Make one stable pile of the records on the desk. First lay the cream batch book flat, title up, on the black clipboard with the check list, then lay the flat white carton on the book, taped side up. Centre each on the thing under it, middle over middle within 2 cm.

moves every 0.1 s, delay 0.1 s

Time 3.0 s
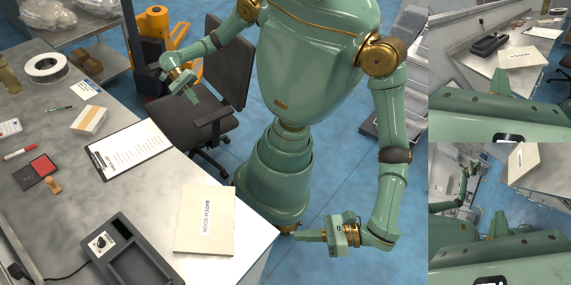C549 R488697471552539424428568486000e510684564 L561701337405530511521534592000e648686395

Re496514500 Le506513496
R500498500e496515500 Le506514495
Re495516500 Le506514494
Re494517499 Le506515494
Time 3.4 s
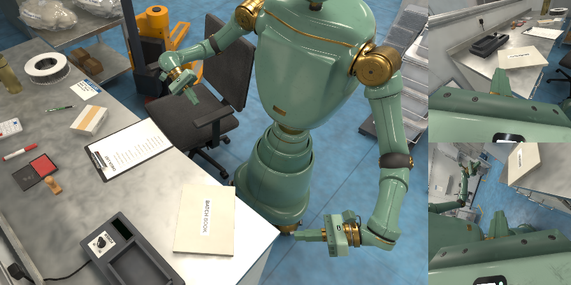C549 R488696471552539424428568486000e509690564 L561700337405531510521534592000e651692393

Re494517499 Le506515493
Re494518499 Le506514493
Re494517498 Le505514493
Re493517498 Le505513493
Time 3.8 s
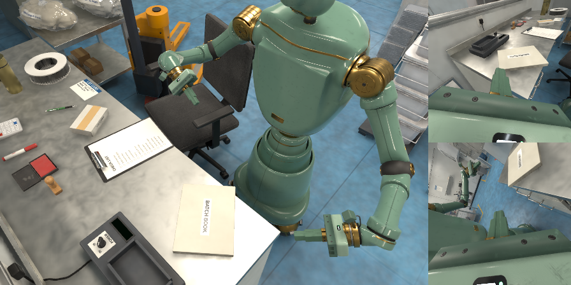C549 R488696471552539424428568486000e506697564 L561700337405531510521534592000e653698390

Re493517498 Le505513492
Re492517497 Le505513492
Re492517497 Le505512492
R500500501e492517496 Le505512492
